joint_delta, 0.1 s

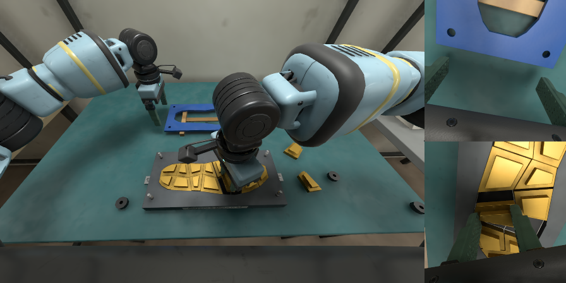R joints 131 22 -91 124 100 -88 -14, 355 -43 63, -1 -1 -100, 90 43 -1, 37. L joints 121 27 -83 72 87 -96 -45, 624 190 47, -1 0 -100, -100 -2 1, 110. Torso joints 345. Base. Head 0 52. Camera 210 0 389, 62 0 -78, 0 -100 0

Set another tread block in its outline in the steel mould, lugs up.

R497501497501496502505488 B500500500
